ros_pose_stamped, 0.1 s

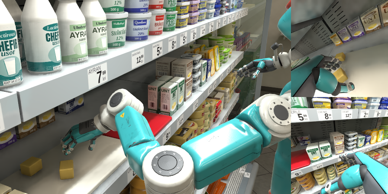R 407 -78 150, 0 82 -57, 100 0 -1, 63, tips 10 -8 81, 14 69 82, 3 70 83, -8 70 80, -19 69 68. L 255 480 68, 36 15 -92, -8 -98 -19, 44, tips 10 -4 82, 14 -58 83, 3 -58 83, -8 -59 80, -19 -59 72. Camera -401 533 421, 89 -30 -34, -32 -95 0
right_pose: {position: {x: 0.4073, y: -0.0784, z: 0.1500}, orientation: {x: -0.630, y: -0.624, z: -0.324, w: 0.331}}
right_gripper: {position: 0.0634}
right_thumb: {thumb_x: 0.0098, thumb_y: -0.0076, thumb_z: 0.0813}
right_index: {index_x: 0.0139, index_y: 0.0694, index_z: 0.0821}
right_middle: {middle_x: 0.0026, middle_y: 0.0698, middle_z: 0.0827}
right_ring: {ring_x: -0.0083, ring_y: 0.0701, ring_z: 0.0803}
right_little: {little_x: -0.0186, little_y: 0.0686, little_z: 0.0676}
left_pose: {position: {x: 0.2547, y: 0.4796, z: 0.0676}, orientation: {x: -0.979, y: 0.056, z: -0.176, w: 0.086}}
left_gripper: {position: 0.0437}
left_thumb: {thumb_x: 0.0097, thumb_y: -0.0041, thumb_z: 0.0821}
left_index: {index_x: 0.0139, index_y: -0.0578, index_z: 0.0827}
left_middle: {middle_x: 0.0027, middle_y: -0.0575, middle_z: 0.0828}
left_ring: {ring_x: -0.0082, ring_y: -0.0586, ring_z: 0.0804}
left_little: {little_x: -0.0185, little_y: -0.0595, little_z: 0.0719}

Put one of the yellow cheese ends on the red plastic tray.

right_pose: {position: {x: 0.4070, y: -0.0784, z: 0.1501}, orientation: {x: -0.629, y: -0.624, z: -0.325, w: 0.331}}
left_pose: {position: {x: 0.2259, y: 0.4952, z: 0.0667}, orientation: {x: -0.978, y: 0.061, z: -0.177, w: 0.089}}
left_thumb: {thumb_x: 0.0093, thumb_y: -0.0042, thumb_z: 0.0821}
left_index: {index_x: 0.0139, index_y: -0.0579, index_z: 0.0827}
left_middle: {middle_x: 0.0027, middle_y: -0.0577, middle_z: 0.0828}
left_ring: {ring_x: -0.0083, ring_y: -0.0584, ring_z: 0.0804}
left_little: {little_x: -0.0185, little_y: -0.0595, little_z: 0.0721}
